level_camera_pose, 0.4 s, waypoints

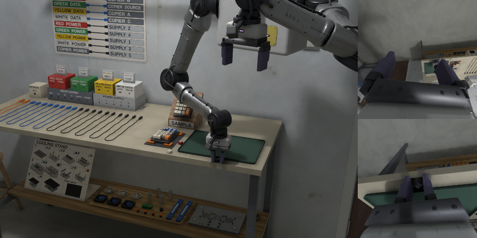R 168 785 1625, 0 100 0, -95 0 31, 25. L 175 263 1125, 0 100 0, -79 0 62, 94. Base. Camera 800, 0 35 94, 100 -1 0
R542696656500600500405500531025 L544566531500600500421500562094 B500500500

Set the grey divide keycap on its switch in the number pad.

R541691658500600500404500529023
